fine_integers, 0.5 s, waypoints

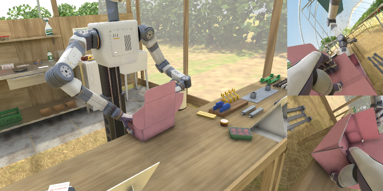R 352 -112 26, 41 7 -91, -7 100 5, 4, tips 14 39 123, 20 57 124, 4 57 124, -12 57 120, -29 57 108. L 326 153 141, 2 -63 -78, -8 77 -63, 31, tips 15 -24 124, 21 -69 125, 4 -70 126, -12 -71 122, -28 -72 109. Base. Camera 1260 -652 669, -77 53 -36, 59 81 -7
35219,-11186,2635,-761,27140,809,370,1427,3852,12292,1956,5708,12408,378,5736,12428,-1193,5727,11984,-2850,5728,10847,32632,15318,14081,1274,-29506,10486,3117,1467,-2356,12407,2082,-6942,12545,415,-7005,12572,-1242,-7093,12189,-2795,-7248,10939,0,0,0

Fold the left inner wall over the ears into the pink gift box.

35379,-11256,2121,-718,27177,791,0,1551,5970,11445,1970,4409,11893,421,5152,12202,-1145,5288,11796,-2805,5607,10810,32851,13004,10702,994,-31006,4933,3136,1461,-2348,12408,2081,-6989,12487,417,-7056,12589,-1245,-7089,12192,-2787,-7234,10938,-7,3,0
